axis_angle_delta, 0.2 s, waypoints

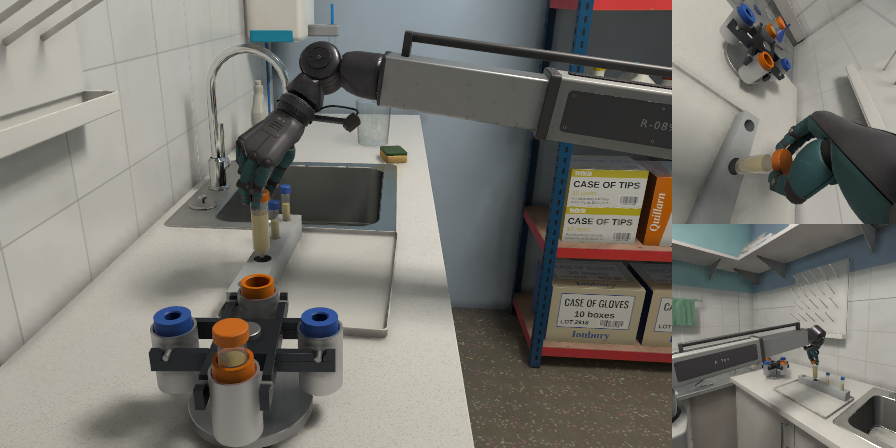R 833 -72 163, 31 -16 -94, 46 89 1, 28, tips 15 26 122, 24 69 123, 6 69 123, -8 28 66, -17 31 57. Base. Camera 691 819 465, 2 -93 -37, -100 -2 0

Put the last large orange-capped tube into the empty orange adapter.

position: -0.2 1.3 5.2; rotation: -0.03 -0.04 1.00 0.5; gripper: 1.3; thumb: 0.1 1.5 -0.5; index: -0.1 -0.7 -0.1; middle: 0.0 -0.8 -0.2; ring: 0.0 0.0 -0.3; little: 0.0 0.0 0.0
base: 0.0 0.0 0.0
